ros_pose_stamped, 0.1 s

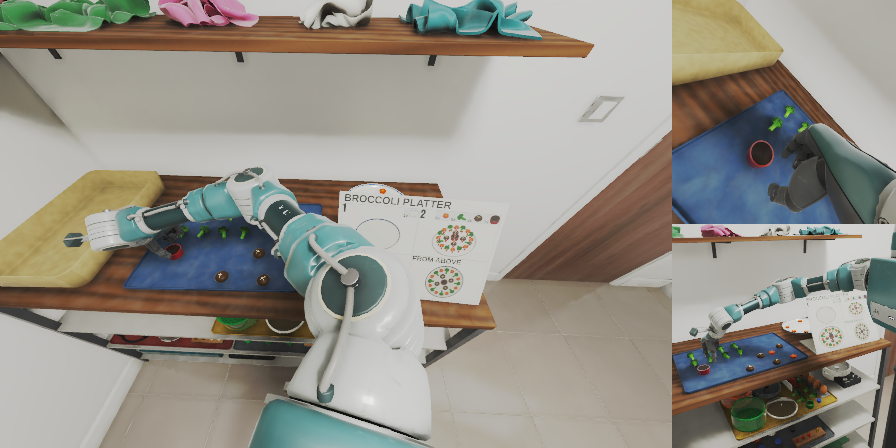R 664 -349 83, -1 -1 -100, 44 -90 1, 25, tips 15 19 124, 15 75 126, 6 44 74, -10 40 66, -21 39 60. Base. Head -76 48. Camera 78 -80 640, 16 -65 -75, -97 -24 1
pose: {position: {x: 0.6644, y: -0.3486, z: 0.0825}, orientation: {x: 0.974, y: 0.227, z: -0.005, w: 0.005}}
gripper: {position: 0.0247}
thumb: {thumb_x: 0.0154, thumb_y: 0.0194, thumb_z: 0.1243}
index: {index_x: 0.0153, index_y: 0.0746, index_z: 0.1256}
middle: {middle_x: 0.0062, middle_y: 0.0437, middle_z: 0.0737}
ring: {ring_x: -0.0100, ring_y: 0.0402, ring_z: 0.0656}
little: {little_x: -0.0212, little_y: 0.0386, little_z: 0.0595}
base: {forward: 0.0000, left: 0.0000, turn_left: 0.000}
head: {pan: -1.325, tilt: 0.837}

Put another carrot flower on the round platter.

pose: {position: {x: 0.6632, y: -0.3493, z: 0.0824}, orientation: {x: 0.974, y: 0.227, z: -0.004, w: 0.004}}
gripper: {position: 0.0242}
thumb: {thumb_x: 0.0154, thumb_y: 0.0189, thumb_z: 0.1243}
index: {index_x: 0.0152, index_y: 0.0744, index_z: 0.1256}
middle: {middle_x: 0.0058, middle_y: 0.0438, middle_z: 0.0733}
ring: {ring_x: -0.0100, ring_y: 0.0403, ring_z: 0.0655}
little: {little_x: -0.0209, little_y: 0.0386, little_z: 0.0595}
base: {forward: -0.0362, left: -0.0070, turn_left: 0.008}
